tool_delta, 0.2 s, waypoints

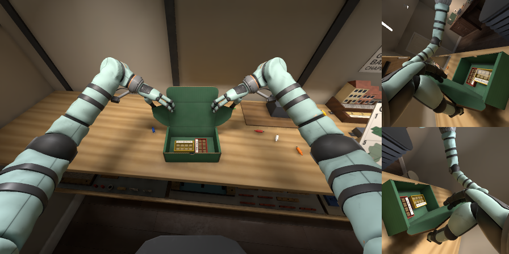R 121 340 412, -38 92 10, -86 -32 -40, 64, tips 13 1 104, 18 78 105, 3 77 105. L -106 341 414, 39 92 10, -85 32 41, 64, tips 13 -1 104, 18 -78 105, 3 -78 105. Base. Head 0 39. Camera 1362, 0 73 68, 100 0 0

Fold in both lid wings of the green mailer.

R500504502502499509501t500499501i500500500m500500500 L500496502498500491499t500500500m500501500 B500500500
